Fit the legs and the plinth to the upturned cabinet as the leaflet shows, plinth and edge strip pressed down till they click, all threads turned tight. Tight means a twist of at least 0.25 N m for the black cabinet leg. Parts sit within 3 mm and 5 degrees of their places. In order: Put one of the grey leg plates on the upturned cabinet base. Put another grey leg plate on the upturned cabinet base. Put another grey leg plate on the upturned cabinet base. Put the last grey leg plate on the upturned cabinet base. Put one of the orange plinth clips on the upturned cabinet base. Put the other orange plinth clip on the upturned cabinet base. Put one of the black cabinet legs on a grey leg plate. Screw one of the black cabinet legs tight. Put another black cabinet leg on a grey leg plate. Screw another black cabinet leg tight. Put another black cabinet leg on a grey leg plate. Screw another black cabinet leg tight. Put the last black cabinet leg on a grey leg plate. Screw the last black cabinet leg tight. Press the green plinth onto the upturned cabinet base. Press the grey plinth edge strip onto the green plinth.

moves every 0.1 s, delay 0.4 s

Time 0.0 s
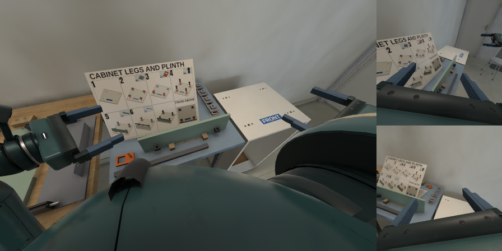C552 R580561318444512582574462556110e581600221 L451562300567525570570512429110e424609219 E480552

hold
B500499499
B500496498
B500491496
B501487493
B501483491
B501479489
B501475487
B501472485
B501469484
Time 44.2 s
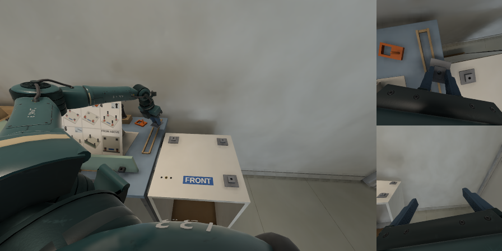C539 R620566217531512594589462475110e544605157 L456613385513596523585501448027e401539316 E533539

L513509445499525500500
L512510446500524500500
L512512445500525500500e492505487
L512512446499525501500e495504491
L511513449499523501500e497502494
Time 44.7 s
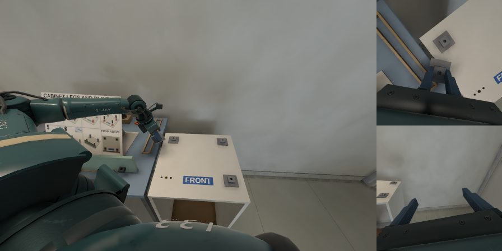C539 R620566217531512594589462475110e544605157 L463615356522597514553500415027e392542305 E533539

L510514452500522500500
L508512462500517500500
L506508474499512500500
L503504486
L501502496500502500500
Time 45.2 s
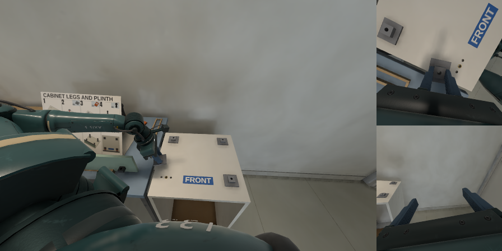C539 R620566217531512594589462475110e544605157 L470620327525597503511501401027e389543300 E533539

hold
hold
hold
L506500499499501500500
L513500498
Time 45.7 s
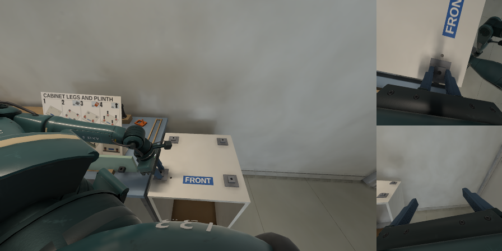C539 R620566217531512594589462475110e544605157 L472623317526597499495500400027e390543302 E533539

L513502498500501500500
L508505499500501500500
L504505499
L501503500
L500505500
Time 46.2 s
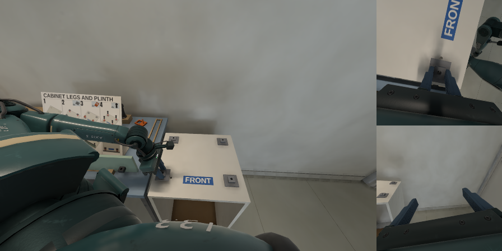C539 R620566217531512594589462475110e544605157 L475624317525597498494500400027e393543306 E533539

L500507500
L500508500
L500508500
hold
L500503500
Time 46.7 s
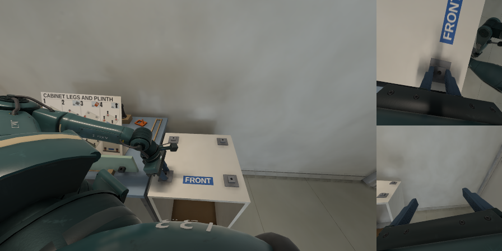C539 R620566217531512594589462475110e544605157 L477626317525597498494499400027e395543309 E533539

hold
hold
L500501500
L500500500501500500519
hold
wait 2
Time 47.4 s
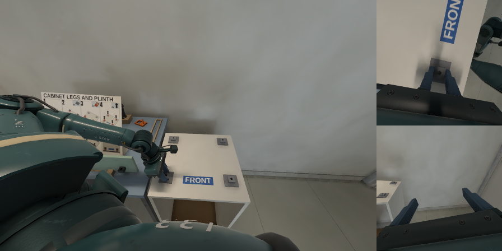C539 R620566217531512594589462475110e544605157 L477628317526597497494499400027e395543309 E533539

hold
hold
L499489504500497500500
L498478510500492499490
L494476521500483498500
L491480531500475498500
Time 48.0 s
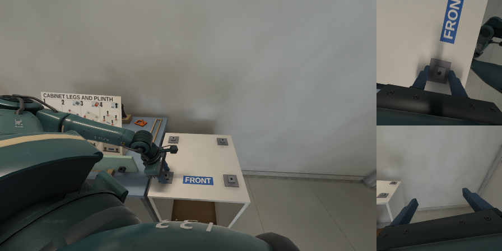C539 R620566217531512594589462475110e544605157 L477628317526597498494500400046e395543309 E533539

L488485537500471498500
L486488538500471498500
L485490539501471498500
L484491538501472498500
L483492536502472498500
